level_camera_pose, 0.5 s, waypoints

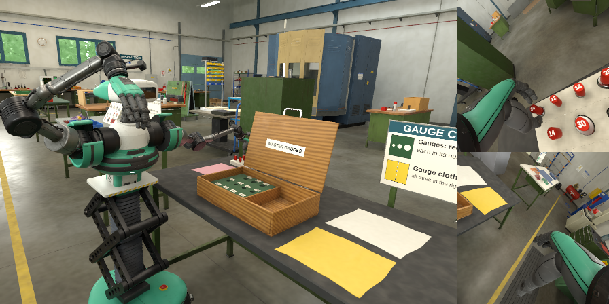R -276 132 854, 0 100 0, 75 0 -66, 96, tips 15 -12 123, 21 106 124, 4 106 125, -13 107 122, -28 104 102. L 148 518 1973, 0 100 -1, -72 0 -70, 35, tips 15 -22 125, 23 -72 125, 6 -72 125, -10 -40 66, -21 -39 60. Base. Camera 573, 1 25 97, 100 -3 0
R431533464500600500575500434096t500500500i500500500m500500500r500500500l500500500 L537629743500600499428500430035t500500500i500500500m500500500r500500500l500500500 B500500500

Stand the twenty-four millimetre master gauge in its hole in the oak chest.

L537630743501600499428500430026t500494500i500504500m500505500
